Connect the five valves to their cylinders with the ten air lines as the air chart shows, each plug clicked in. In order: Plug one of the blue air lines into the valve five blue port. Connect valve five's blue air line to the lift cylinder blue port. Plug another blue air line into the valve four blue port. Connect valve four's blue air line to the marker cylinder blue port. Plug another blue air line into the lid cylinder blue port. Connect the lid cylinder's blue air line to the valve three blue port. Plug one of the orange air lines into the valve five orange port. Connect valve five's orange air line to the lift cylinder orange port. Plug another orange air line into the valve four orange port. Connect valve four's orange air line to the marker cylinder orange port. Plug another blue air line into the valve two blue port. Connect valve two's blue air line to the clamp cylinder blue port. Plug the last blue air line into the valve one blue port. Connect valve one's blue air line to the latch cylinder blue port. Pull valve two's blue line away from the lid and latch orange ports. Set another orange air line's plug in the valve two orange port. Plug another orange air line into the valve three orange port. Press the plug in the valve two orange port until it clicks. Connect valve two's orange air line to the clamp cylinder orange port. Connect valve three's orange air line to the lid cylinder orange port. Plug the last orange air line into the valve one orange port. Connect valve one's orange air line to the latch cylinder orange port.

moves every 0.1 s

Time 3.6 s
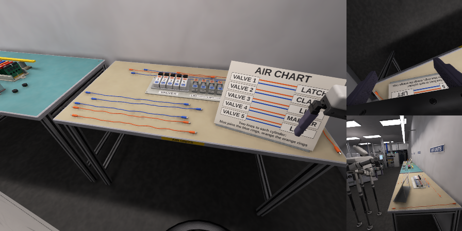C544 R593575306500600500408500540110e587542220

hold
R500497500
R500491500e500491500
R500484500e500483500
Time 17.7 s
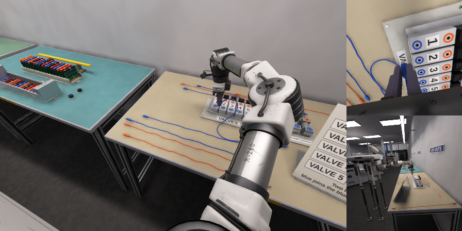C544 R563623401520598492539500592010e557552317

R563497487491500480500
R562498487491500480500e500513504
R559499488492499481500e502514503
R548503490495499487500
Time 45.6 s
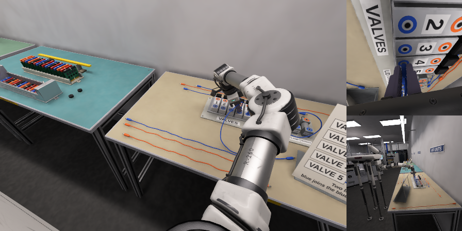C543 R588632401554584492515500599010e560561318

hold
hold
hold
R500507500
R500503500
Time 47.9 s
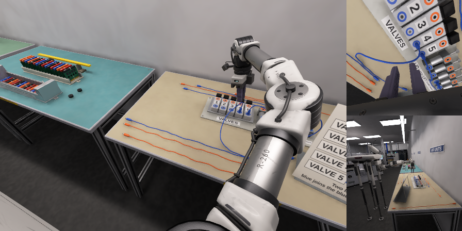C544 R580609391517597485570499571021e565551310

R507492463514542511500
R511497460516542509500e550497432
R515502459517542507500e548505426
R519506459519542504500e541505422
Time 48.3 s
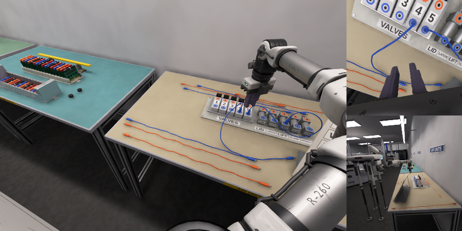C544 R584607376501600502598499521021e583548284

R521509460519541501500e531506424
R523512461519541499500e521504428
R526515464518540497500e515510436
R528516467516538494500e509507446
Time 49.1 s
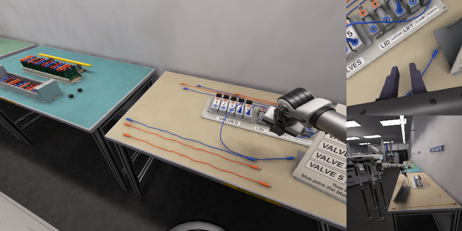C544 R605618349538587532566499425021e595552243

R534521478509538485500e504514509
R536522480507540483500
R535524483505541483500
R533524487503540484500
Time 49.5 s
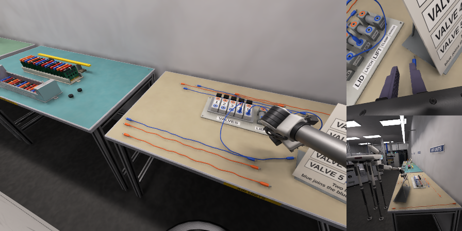C544 R619627341568572512518500402021e596558250

R526522491500531488500e499515542
R518519494499520493500e497509533
R509511497499510497500e498505517
R503505499
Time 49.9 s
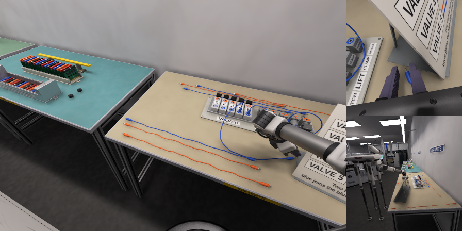C544 R627635338576564489486500401021e596563262

hold
hold
hold
R503506499500491500500
R504513499500483500500
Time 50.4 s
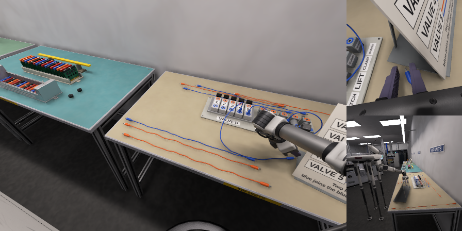C544 R627635339577564492489500401021e596563261

R500524498500483501500
R494529499500488501500
R494524500
R497513500
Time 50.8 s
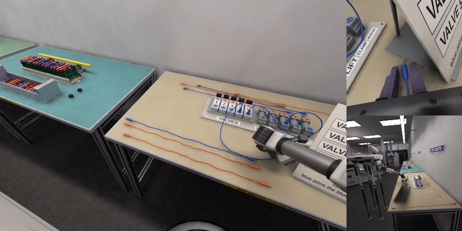C544 R626645338576564505507500400021e597566256

hold
hold
R500501500500500500479
hold
hold
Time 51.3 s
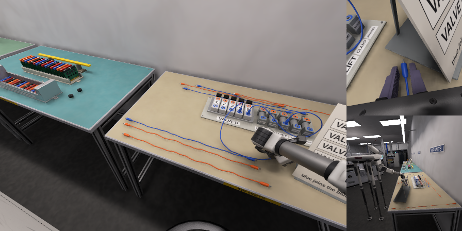C544 R626645338577564505507500400021e597567256

hold
hold
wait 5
R500500500
R499490500
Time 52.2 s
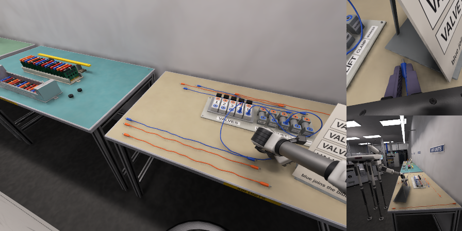C544 R626645338577564505507500400010e597567256

R497476501500498501500
R491461505499488504500
R483455508498478508500e494461468
R479458510497471512500e492464463
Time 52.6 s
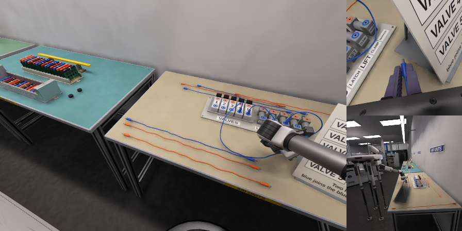C544 R622633340572568515522499402010e596557249

R479466512495470516500e495483463
R482473512493471516500e498498470
R485477512491473515500
R488480510490474514500
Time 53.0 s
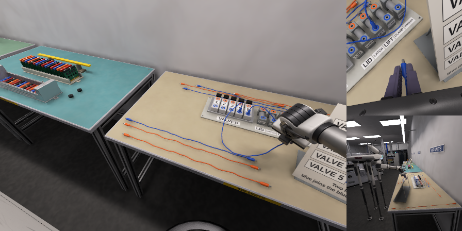C544 R615621344546583531558499418010e594552238

R491481510489475513500
R494482510488474512500
R496483511487473511500
R499484510485472510500
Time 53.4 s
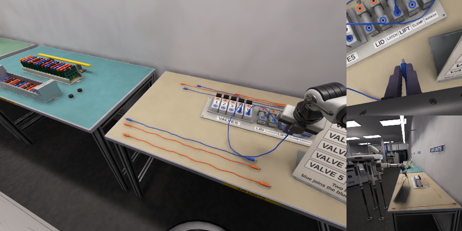C544 R612614348519594528583500444010e594552242

R502485509484472508500
R504488507485475506500
R505492505488481504500
R503496503493489502500
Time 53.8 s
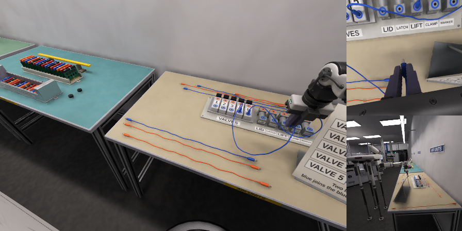C544 R613609351502599513597501475010e594553255

hold
hold
hold
hold
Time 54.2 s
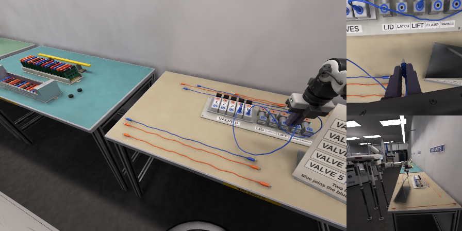C544 R613608352502599510598501478010e594553257

B505500500
B518500500
B534499500
B544499500
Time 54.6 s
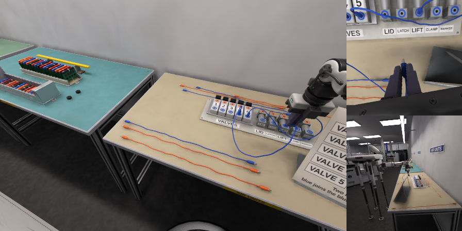C543 R614608352502599511598500478010e594553258

B542499500
B529499500
hold
hold
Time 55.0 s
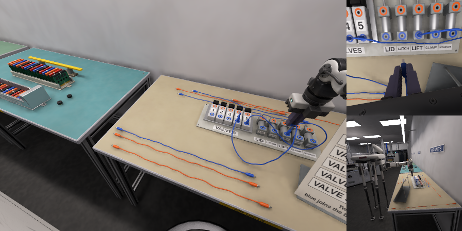C544 R613609351501599510598501478010e594553256

hold
hold
hold
hold
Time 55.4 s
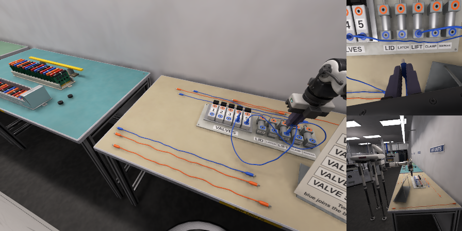C544 R613608351502599510598501478010e594553257

hold
hold
hold
hold
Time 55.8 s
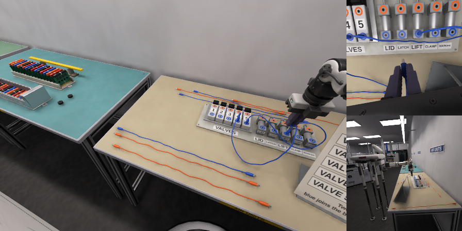C544 R613608352502599510598501478010e594553257

hold
hold
hold
hold
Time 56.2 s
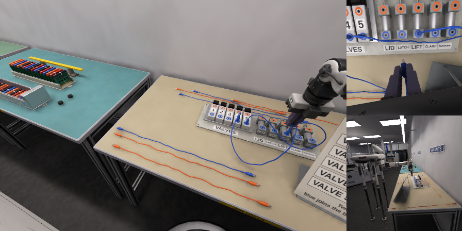C544 R613608352502599510598501478010e594553257

hold
hold
hold
hold
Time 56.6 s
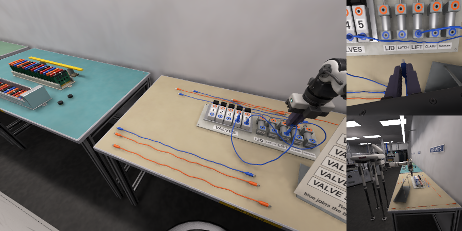C544 R613608352502599510598501478010e594553257

hold
R505494503497496501500
R511489506494491501500
R517486507490484501500
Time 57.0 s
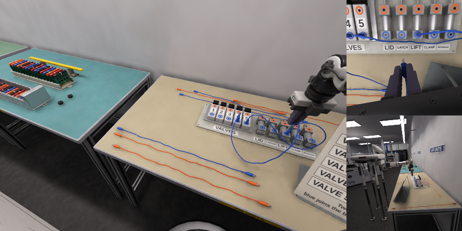C544 R615606353500600507599501484010e593553261

R521488505487478500500
R524491500484473499500
R525497496482471497500
R527503492482470495500
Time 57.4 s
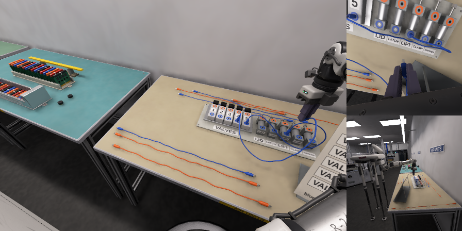C544 R624603353501599486598501518010e588553278

R528509491482469493500
R529514490482469491500
R529518491483469489500
R531523493483470486500
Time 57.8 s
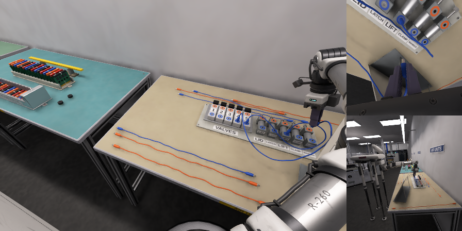C544 R636607349522592468582501557010e585555286

R533528497484472485500
R534533505487480486500
R532535511490489488500
R523532514494495492500
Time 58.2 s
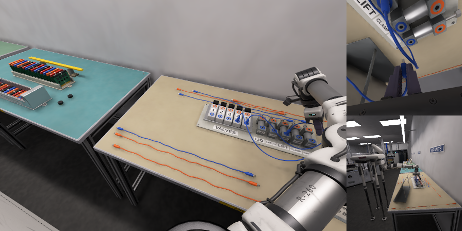C544 R649619350548579461563501578010e584562292

R514525512
R506514506
R502505502
hold
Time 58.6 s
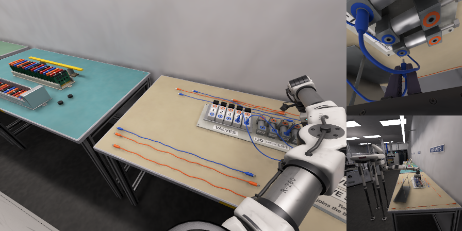C544 R652626353551576460561500579010e581568297

hold
hold
hold
hold
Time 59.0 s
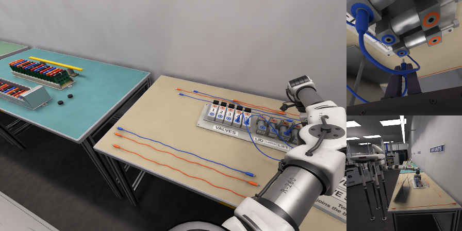C544 R652626353551576460561500579010e581568297

hold
hold
hold
hold
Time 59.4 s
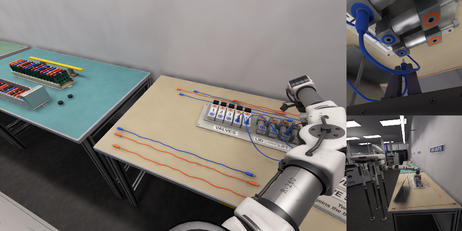C544 R652626353551576460561500579010e581568297

R500505500
R500509500
R500510500
R500508500
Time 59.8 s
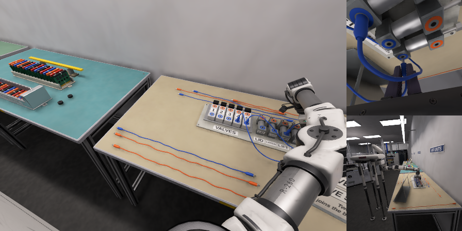C544 R652629353551576460562500579010e581570297

R500508500
R500509500
R500510500
R500512500
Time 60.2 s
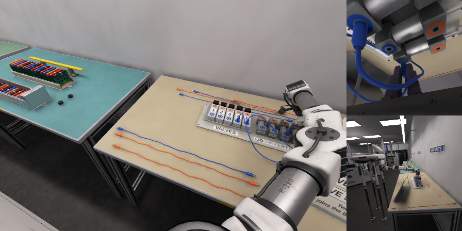C544 R652631354551576460561500579010e581571298

R500512500
R500513500
R500513500
hold
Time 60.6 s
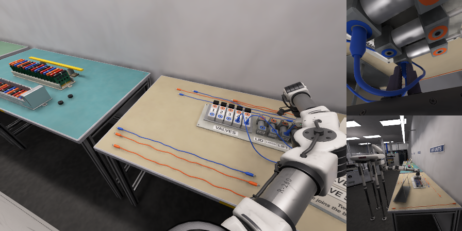C544 R653633354552575460562500579010e581572299

hold
R500508500
R500504500
R500499500
hold
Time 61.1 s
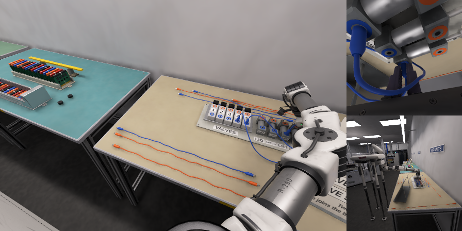C544 R652632353551576460562500579010e581572298

R500498500
hold
hold
R500499500500500499511
R500500500
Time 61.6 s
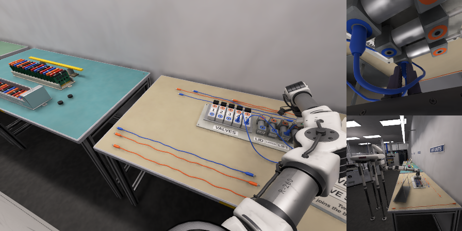C544 R652632353551576460561500579010e581572298

hold
R500501500
hold
R499499501
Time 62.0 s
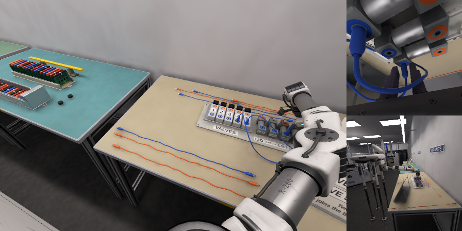C544 R652633353551576460561500579021e581572298

R495488504
R489475507501501501500
R478460509503503504500
R469452508505507506500
